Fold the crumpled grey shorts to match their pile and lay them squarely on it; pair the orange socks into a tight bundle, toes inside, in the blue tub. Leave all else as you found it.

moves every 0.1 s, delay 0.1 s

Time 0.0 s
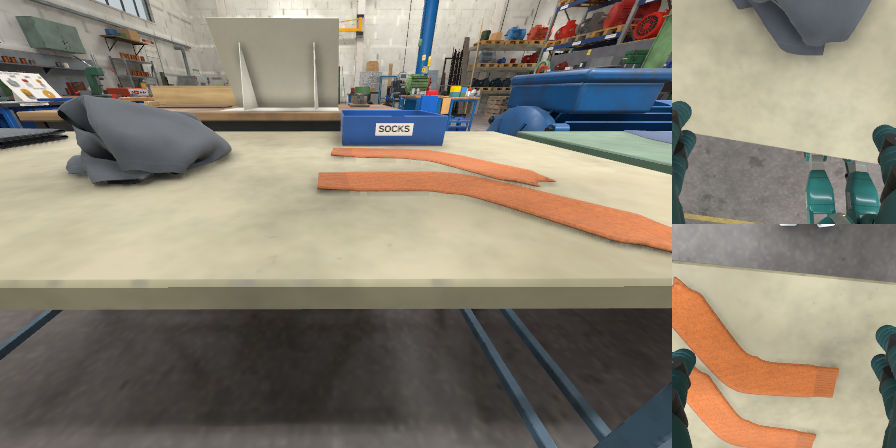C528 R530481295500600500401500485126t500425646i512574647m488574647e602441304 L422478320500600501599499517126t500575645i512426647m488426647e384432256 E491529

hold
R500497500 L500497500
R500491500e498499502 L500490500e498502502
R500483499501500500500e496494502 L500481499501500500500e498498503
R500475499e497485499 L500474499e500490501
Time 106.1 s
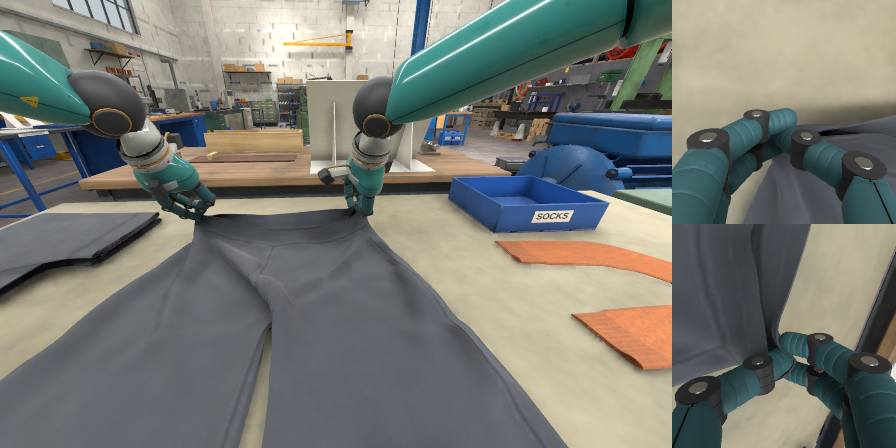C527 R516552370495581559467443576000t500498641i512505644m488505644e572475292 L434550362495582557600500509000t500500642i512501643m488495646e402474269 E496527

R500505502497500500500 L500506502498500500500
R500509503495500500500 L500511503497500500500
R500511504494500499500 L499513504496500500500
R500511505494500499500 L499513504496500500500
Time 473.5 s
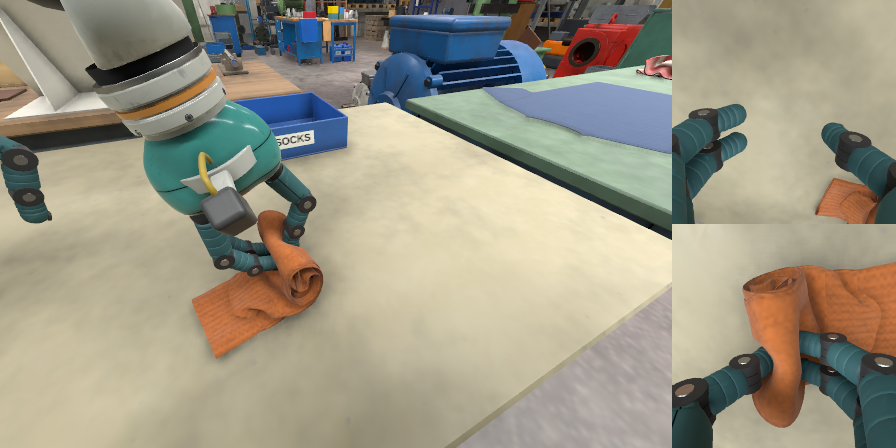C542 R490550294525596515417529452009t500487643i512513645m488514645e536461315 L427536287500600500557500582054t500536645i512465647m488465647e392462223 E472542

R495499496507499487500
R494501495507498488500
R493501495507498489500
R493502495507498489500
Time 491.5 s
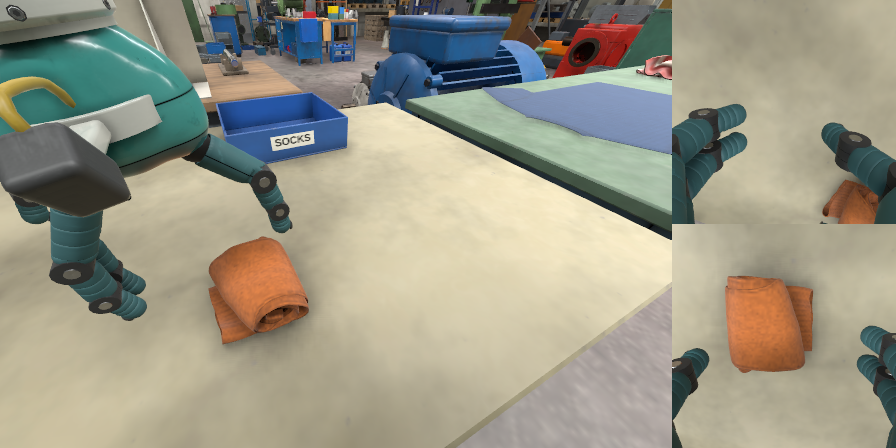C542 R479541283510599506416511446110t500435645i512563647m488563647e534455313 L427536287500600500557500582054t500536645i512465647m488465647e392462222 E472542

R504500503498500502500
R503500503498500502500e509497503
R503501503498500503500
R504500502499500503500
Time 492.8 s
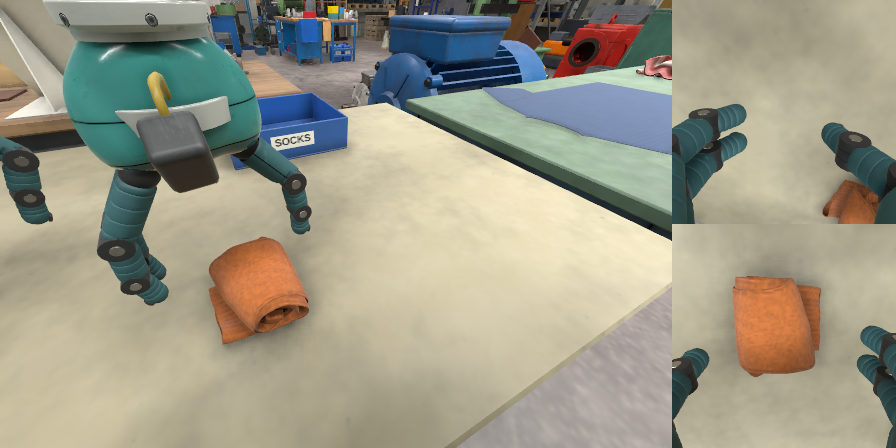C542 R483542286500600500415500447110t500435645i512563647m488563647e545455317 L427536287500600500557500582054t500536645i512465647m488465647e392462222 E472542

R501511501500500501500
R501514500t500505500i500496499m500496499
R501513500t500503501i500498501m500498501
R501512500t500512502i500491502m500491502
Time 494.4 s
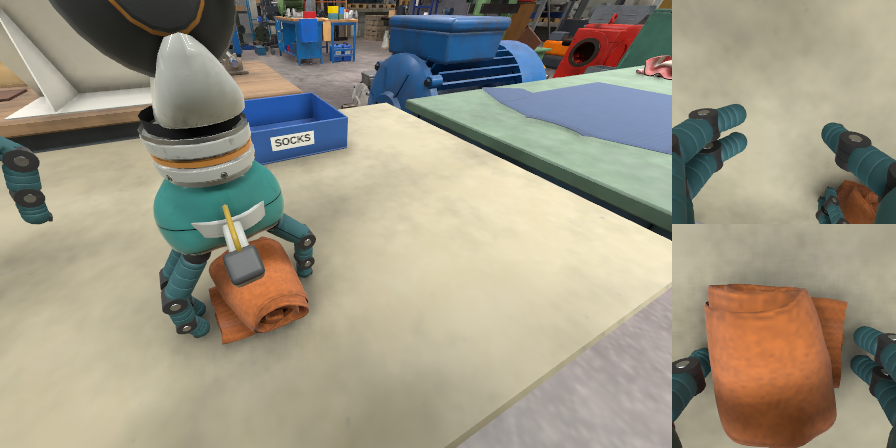C542 R484559286499600499416498447099t500441645i512558647m488558647e544467317 L427536287500600500557500582054t500536645i512465647m488465647e392462222 E472542

Rt500504500i500499500m500499500
Rt500509501i500495501m500495501
Rt500517501i500489501m500489501
Rt500528499i500480501m500480501
Rt500535496i500475499m500475499
Rt500524496i500483498m500483498
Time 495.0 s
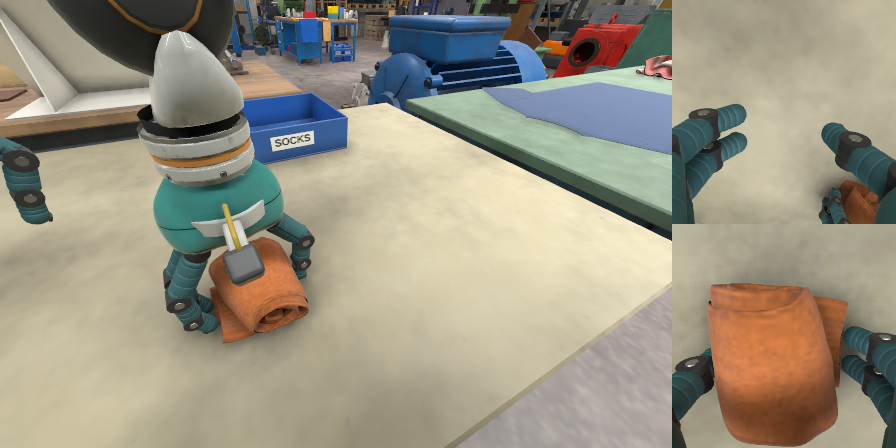C542 R484559286499600499415499447077t500454646i512548648m488548648e544467317 L427537287500600500557500582054t500536645i512465647m488465647e392462222 E472542

Rt500510498
Rt500509499i500487498m500487498
Rt500504500i500491499m500491499
Rt500501501i500495500m500495500
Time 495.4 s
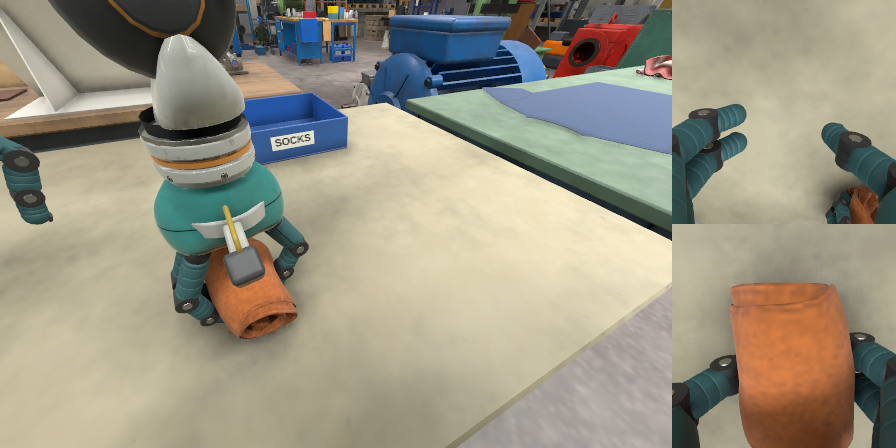C542 R484559286498600499416498447036t500477643i512530646m488530646e544467317 L427536287500600500557500582054t500536645i512465647m488465647e392462222 E472542

Rt500488502i500509501m500509501
Rt500476502i500520501m500520501
Rt500474502i500522501m500521501
Rt500476500m500515500
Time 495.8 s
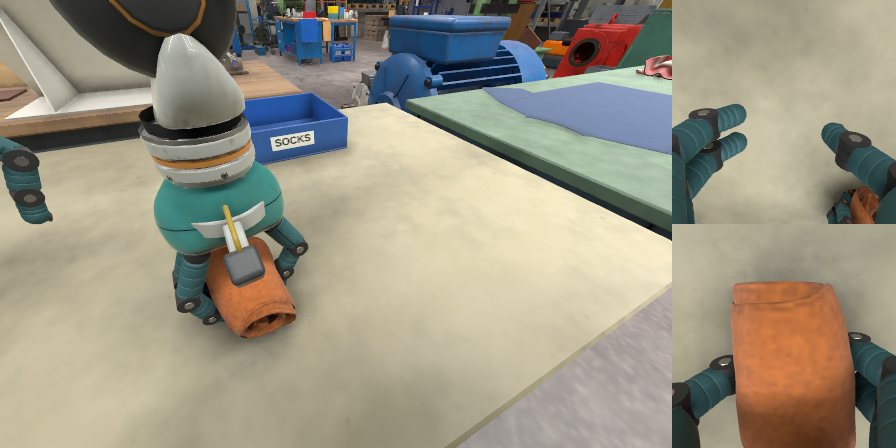C542 R484559286498600499416498446045t500470645i512533647m488533647e544467317 L427536287500600500557500582054t500536645i512465647m488465647e392462222 E472542

Rt500483500
Rt500488499
hold
Rt500505500i500499500m500498500
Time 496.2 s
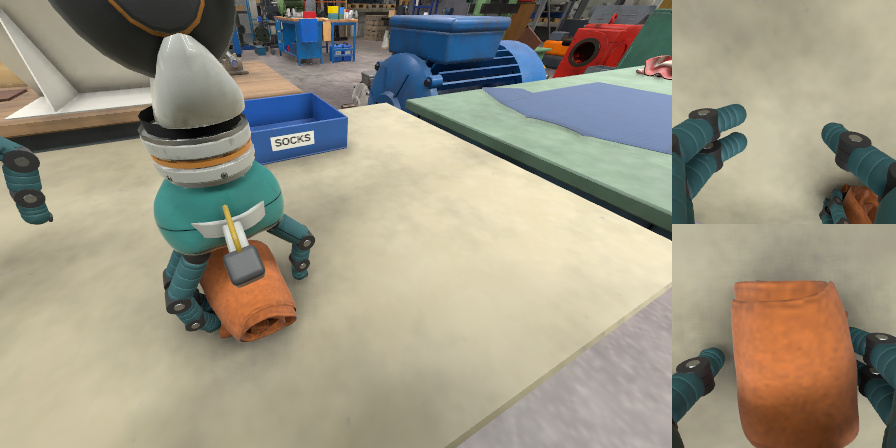C542 R484559286498600499416498447084t500446645i512548647m488547647e544467317 L427537287500600500557500582054t500536645i512465647m488465647e392462222 E472542

Rt500517500i500492500m500492500
Rt500527499i500485499m500484499
R500501500t500532496i500479498m500479498
Rt500496500i500504500m500505500
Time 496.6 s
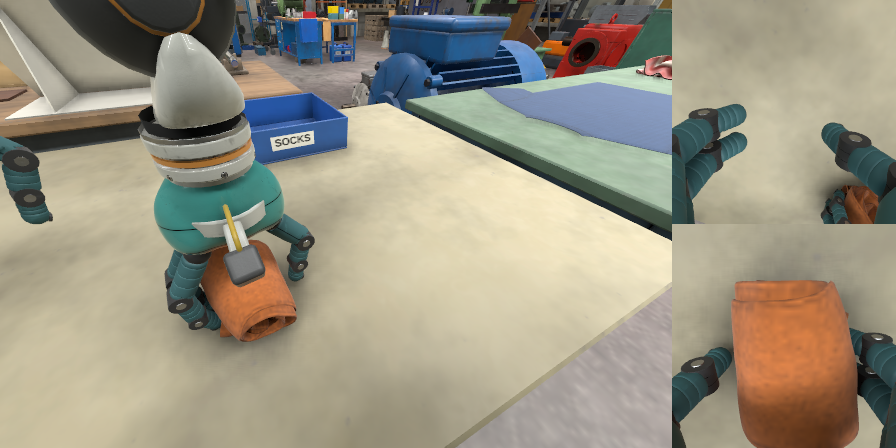C542 R484559286499600499416498447067t500457645i512542647m488541646e544467317 L427536287500600500557500582054t500536645i512465647m488465647e392462222 E472542

Rt500484501
Rt500477502
Rt500484500
Rt500490500
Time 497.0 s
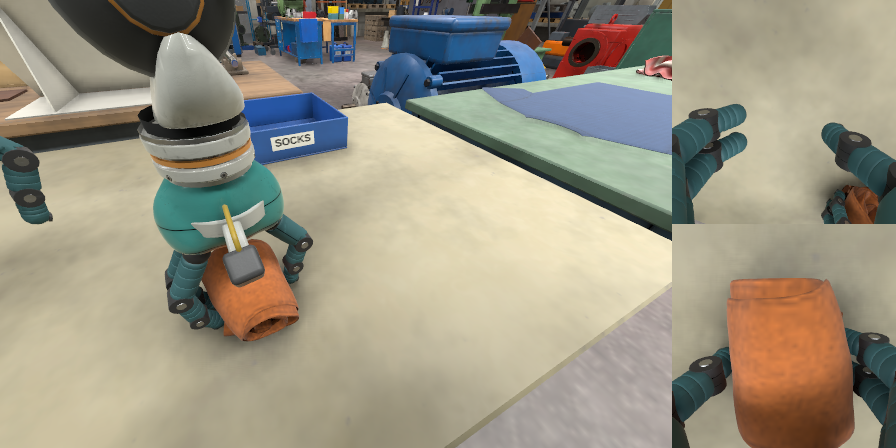C542 R484559286498600499416498446071t500456645i512544647m488543647e544467318 L427536287500600500557500582054t500536645i512465647m488465647e392462222 E472542

hold
Rt500503500i500498500m500498500
Rt500516500i500491500m500491500
Rt500528497i500482498m500482498
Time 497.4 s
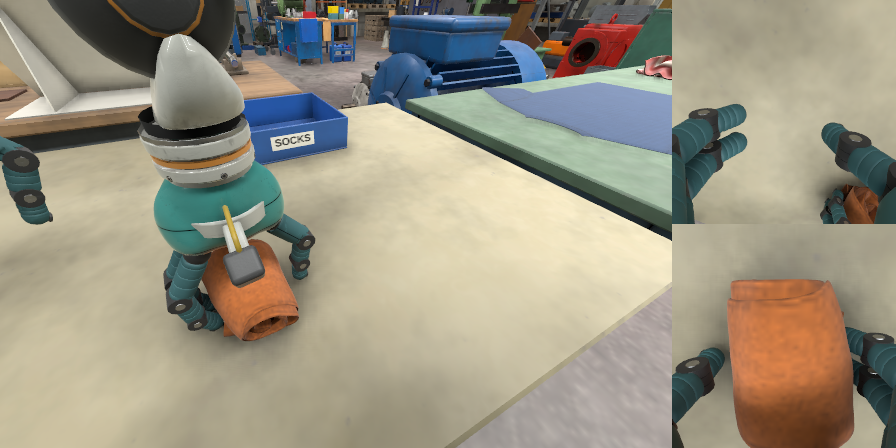C542 R484559286499600499416498446081t500447645i512545647m488545646e544467317 L427537287500600500557500582054t500536645i512465647m488465647e392462222 E472542

Rt500535494i500476496m500476496
R500501500i500480496m500480496
Rt500487502i500510501m500510501
Rt500475505i500519503m500520503
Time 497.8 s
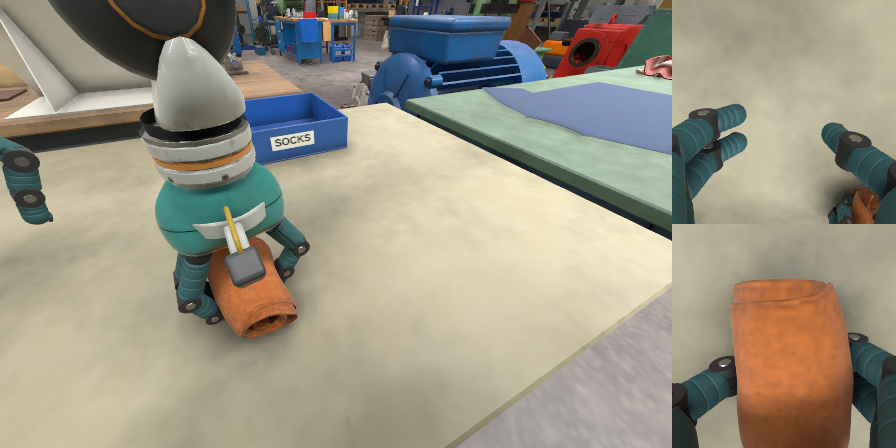C542 R484559286499600499416498446027t500479641i512524644m488524644e544468317 L427537287500600500557500582054t500536645i512465647m488465647e392462222 E472542

Rt500471504i500522503m500521503
Rt500485502i500509501m500508501
Rt500492500i500501500m500501500
Rt500498500
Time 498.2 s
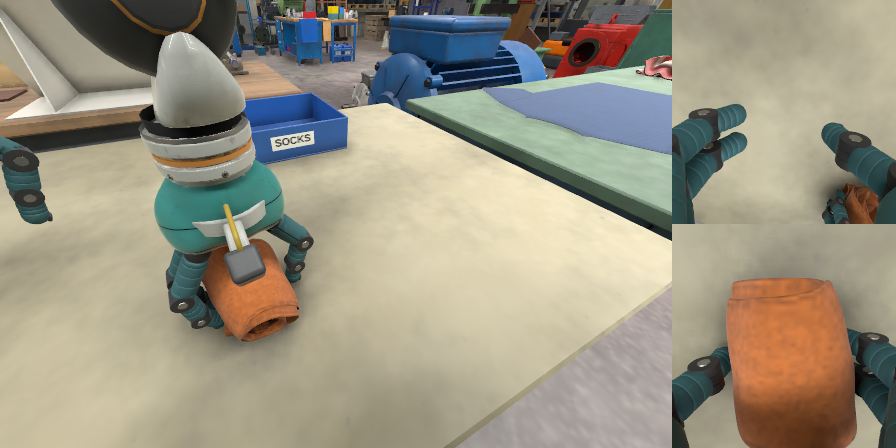C542 R484559286498600499416498446071t500454646i512543647m488542647e544467318 L427536287500600500557500582054t500536645i512465647m488465647e392462222 E472542

Rt500499500
Rt500501500m500499500
hold
Rt500502500
Rt500503500
Rt500504500
Rt500504500
Rt500505500
Rt500505500
Rt500505500i500497500m500497500
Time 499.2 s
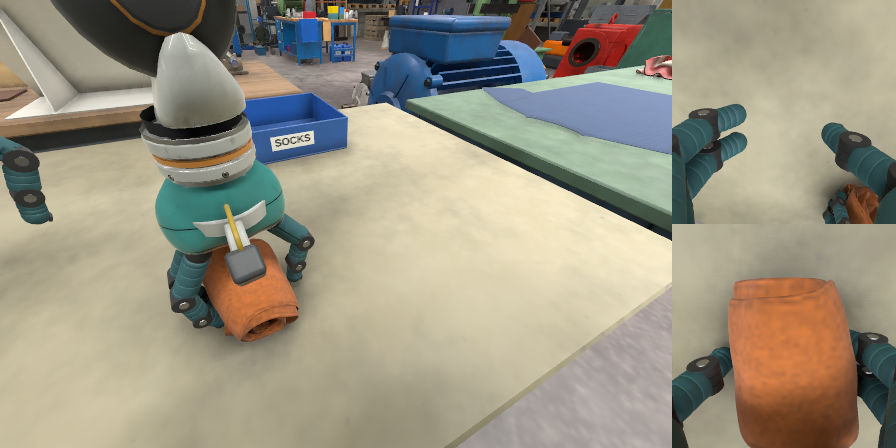C542 R484559286499600499416499447068t500456645i512541647m488541647e544467317 L427536287500600500557500582054t500536645i512465647m488465647e392462222 E472542

hold
Rt500513499i500490499m500490499
Rt500522496i500483497m500483497
Rt500521496i500484497m500484497
Rt500512498i500489499m500489499
